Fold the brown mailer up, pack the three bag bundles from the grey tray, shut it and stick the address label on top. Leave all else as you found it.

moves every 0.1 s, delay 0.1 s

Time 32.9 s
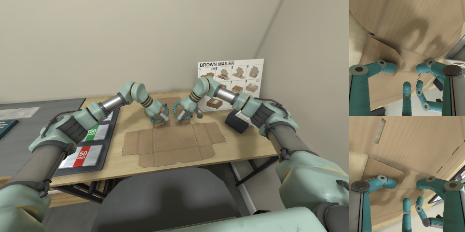C546 R504628366447585492416447488044t500470633i526515633m474515632e586580322 L489627364553585508529473592044t500530633i527484632m474485632e411581307

R497509498t500501500 L503509499i499501500
hold
hold
Rt500499502
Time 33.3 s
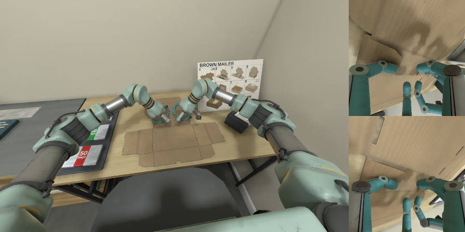C545 R504629367449586493415448488043t500471631i526515633m474515632e585580323 L489629365551585508529474592043t500530633i525485631m474485632e412582308

Li500500502
R497506498t500496504i503502501m497502502 L502503498
Rt500491511i510506511m490506512 L503500496500502500500
Rt500472518i513507512m487508513 L504495493501503502500
Rt500464514i518510510m482511510 L506488489502505504500i500500502
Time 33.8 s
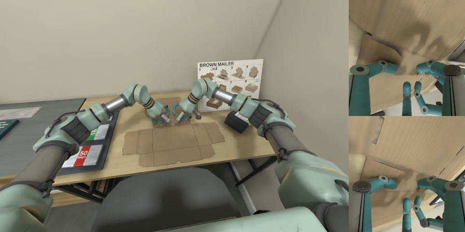C545 R504628368449586493415449488054t500469637i532519639m468518639e585579323 L489629365550586508531474592044t500530633i526486632m474485632e412581308

Rt500454508i520512505m480512505 L506481486502506506500
Rt500455503 L505480484502505507500i500500501
R498517498499499501500t500454499m491505500 L506482482501504508500
R499516498500499500500t500449495 L507488478500500508500i500499499e503489504
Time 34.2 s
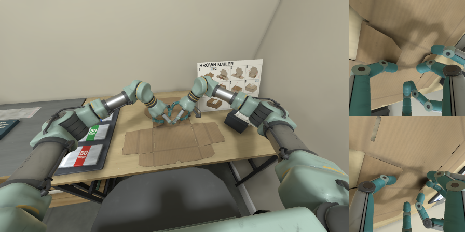C545 R503625368448585493416448488090t500464647i553531647m447531647e584578324 L491623360544589507538474589043t500530633i526486634m474485632e412575311

R499513498500498499500t500444492 L508492475499497508500
R499507497501497497500t500442490 L509497472499494507500
R500501497502496496500t500443489 L510500470499492507500
R499497496502496496500t500449488 L510504467498490507500
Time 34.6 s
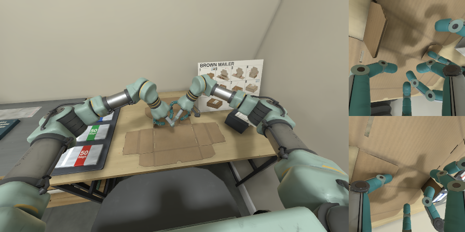C545 R502623367452587493414451484105t500445646i555532647m445531646e583575325 L494621351536593508537478590044t500530633i526485633m474485632e413573311

R498494495502496496500t500464489 L511505465498488507500
R496487496502496497500t500484494 L511506463497488507500
R495478496503495496500t500500501i493500501 L511506460497488507500
R494475497504495496500t500509504i487500501 L510508458496488507500t500494498
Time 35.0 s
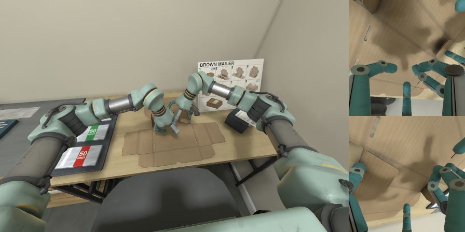C546 R501622364458591493412458478140t500403636i569529645m445531646e581572325 L496622340527596512525481595048t500537634i526485633m474485632e415572310

R495474500504495494500t500514507i480501502 L510510456496489507500t500490498
R498481502504494492500t500517507i473502503 L511514455495489508500t500485498
R501487506503491490500t500518506i466503505 L511516453494490508500t500480498
R503493507503489488500t500518505i459502506 L512519450493490509500t500474496
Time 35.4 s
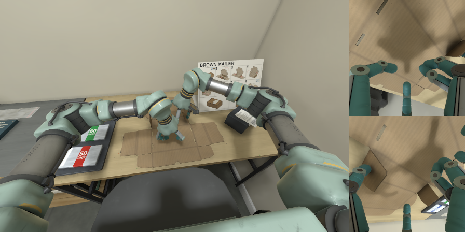C545 R500619361467594496411468467138t500418643i582528640m445531646e579567327 L499622330518597516509482598056t500548634i526485633m474485632e420571313

R504495509503488487500t500517503i452500506 L512519448492490509500t500468494
R504500506502488485500t500514501i452501504 L514515453495491508500t500469492
R505512498502487484500t500506500i497502501 L510506463497489507500t500500499
R505512497503488486500t500503499i514502501 L509506464497488507500t500509502
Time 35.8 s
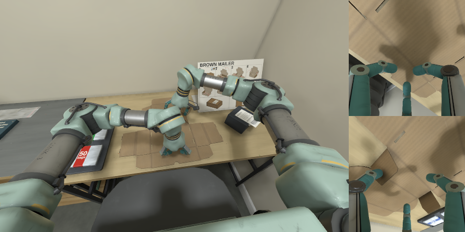C546 R502620363483599497414484451098t500438647i536530646m445531646e572560329 L503628314507599511497489599035t500518629i526485633m474485632e431573315

R504512496503489488500i518502501 L508505467498488506500t500512503
R503512497503491491500t500498499 L506504476498492505500
R502512497502493494500t500497500
R501511498501496496500
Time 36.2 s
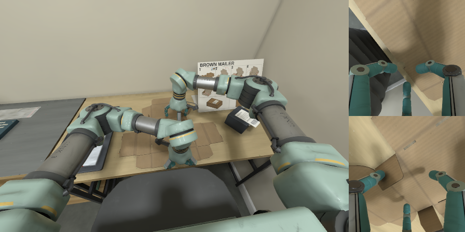C545 R504625363497600499420497440109t500438646i554532647m445531646e567559330 L505630304499600509486491599043t500529632i526485633m474485632e439574315

R500511498t500498501 L499499499
R500511498
R500511498
R500511499t500501500
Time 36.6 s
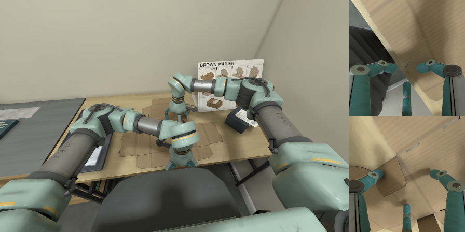C546 R504629362500600500421500438112t500435647i554532647m445531646e567561330 L505630303499600508486491599044t500530632i526485633m474485632e439574315

R500511499t500502500
R499512499t500502500
R500512499
R500512499t500502500
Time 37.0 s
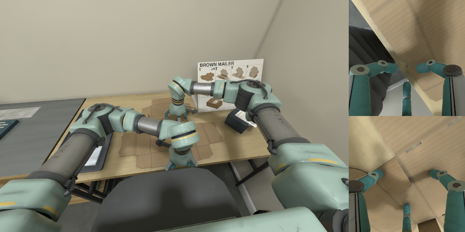C545 R504631363500600500421500438111t500435646i555531646m445531646e566562331 L505630303499600509486491599044t500530632i526485633m474485632e439574316

hold
R501512498500499500500
Rt500503501m499500501
hold
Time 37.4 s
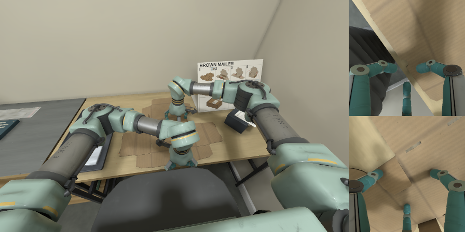C545 R504631364500600500421500438111t500436646i555532646m445532646e565562331 L505630304499600509486491599044t500530632i526485633m474485632e439575316

hold
Ri500500501
Rt500503501 L499499500
L499500501
Rt500504501
hold
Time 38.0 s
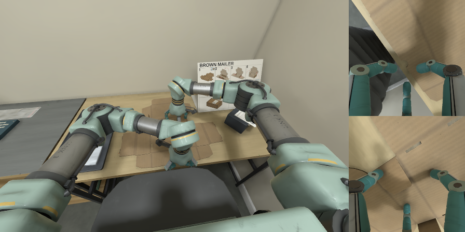C545 R504631364500600500421500438111t500436647i555532646m445532646e566562331 L505630304499600509486491599044t500530632i526485633m474485632e438575316

L499499500
Rm499500501
Ri501500502
Rt500504501 L497504498500499500500
L494513497500498500500e493507498
L492518496e492506498
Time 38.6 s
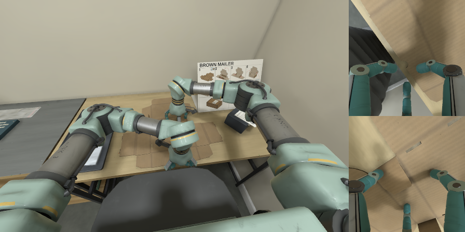C545 R504631364500600500421500438111t500436647i555532647m445532647e565562331 L504631304498600509485491598044t500530632i526485633m474485632e438576316

R500513498t500504501 L494516498e493506498
L496509502
Ri501500500m498500500 L498503508
Rt500505500 L497500512501500500500
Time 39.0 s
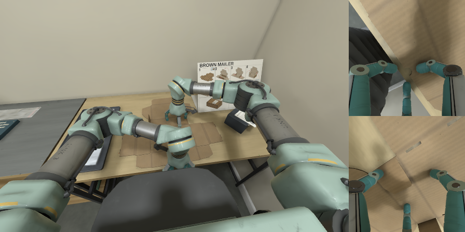C545 R504631364500600500421500438111t500436647i555532647m446532647e565562332 L503636304498600508484491598043t500530632i525484632m475485632e436577316

L497500513502499500500m499500501
L498499510506500500500i501501501
L499498506512500501500i502501501e507481505
L499497504517500503500e517472507
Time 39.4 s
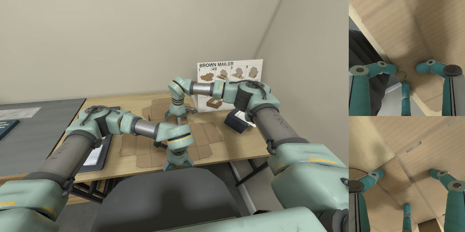C545 R504632364500600500421500438111t500436646i555532646m445532647e566563332 L502635307498599517484483597046t500530632i525481632m475482632e436575316

L499496504520499503500i502504501e526465507
L499496504519499503500m499504500e528468505
L499495505517500502500i501506500e524470504
Rm498499500 L499492506513500502500m499506500e521474502
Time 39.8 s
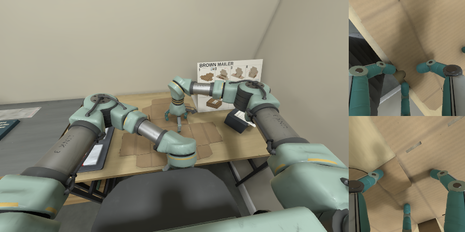C545 R504632364500600500421500438111t500436646i555532646m445532647e565563332 L502634308494594535485465592047t500530632i526480633m475480633e445563319

Rt500506501 L499490507510500502500i501507500e514476502
Rt500506501m498500500 L499487508507499501500e510477501
Ri502500501 L499486509505499501500i501509499m498508500e506478500
L499486510504500500500i500510499e503479499
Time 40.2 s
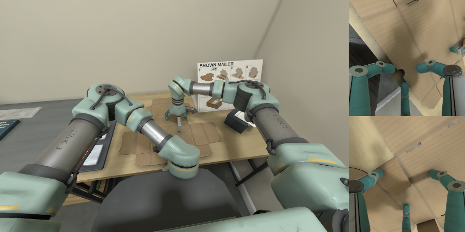C545 R504632365500600500421500438111t500435646i553532646m444530646e565563332 L502630309493590543486457589047t500530632i527480633m475480633e450556319

Rt500507501i504500501m500502500 L498485511504500500500m498509500e500479499
L498485513504500500500i500511498e498479499
Rm501502500 L498485515i499512498m497510500
Rt500508501i505500501m501502500 L498487516i499512498m497510500
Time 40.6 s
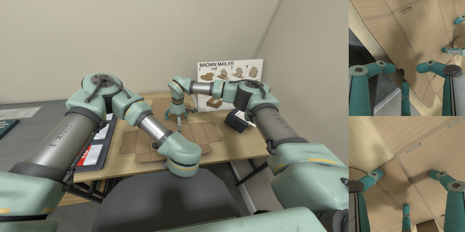C545 R504631365500600500421500438111t500435646i553532647m443531646e565562332 L502625311493589546486454588045t500530632i527483632m476483632e450548319

Ri506500500m502502500 L498488517m496510501
L497490520
Ri507500500m503502500 L497490523i499506501m495505503
Rt500508501i507500501m503502501 L497493524i498503501
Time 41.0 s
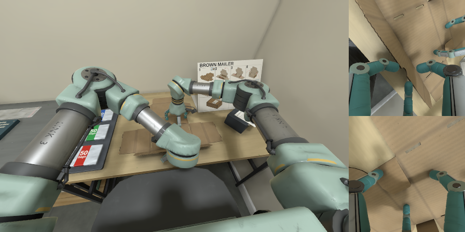C545 R504631365500600500421500438111t500435647i553532646m443532646e565562332 L501620315493588546486453587040t500530632i527492630m475492630e447545318

Rt500509501i508500501 L497495523i499500502m493501504
L497499523i499498503m493499505
Ri508500500m503501501 L496501524i499496503m493497505
Ri509500500 L496504526502500500500i500494504m492495506
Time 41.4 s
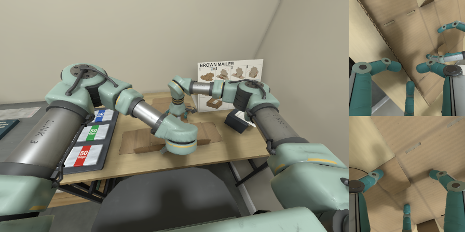C545 R504631364500600500421500439111t500436647i553532647m444532647e565562332 L500618324493588547486453587039t500530632i525494630m474495630e442543318

L496507527506500501500i501493504m492493506
L496510527509500502500i501493503m492491506
Rt500509501i509500500 L496511526511500503500i500496500m493491505e510496500
L496512524512499502500m496494503e512494500
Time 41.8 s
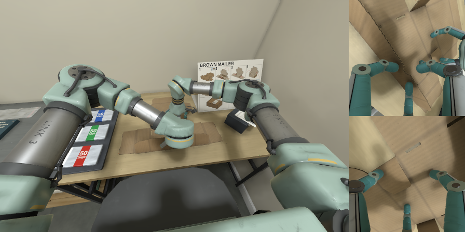C545 R504631364500600500421500439111t500436647i554532647m445533647e565562331 L498621331491584554487446583045t500530632i526486634m470487634e442544317

Ri510500499m503500500 L496514522512500502500m498494502e514496500
Rm503499500 L497517518511500502500m499495501e518500500
L496520516510499502500m499496502e519504500
Ri510501499 L496520515508499502500m500497503
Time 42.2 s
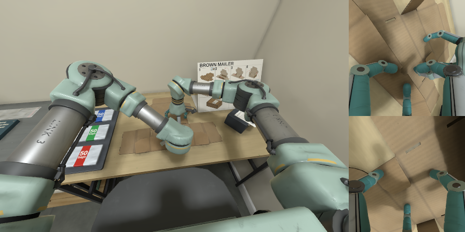C545 R504631365500600500421500439111t500436647i556531646m445532647e565563332 L498625338491576564488435575046t500530632i526485631m471483631e448542318

L495517513i500499501m500498505
Li500497504
Rt500508500 L494514513i500496505m500495508
Li500495506m500495509
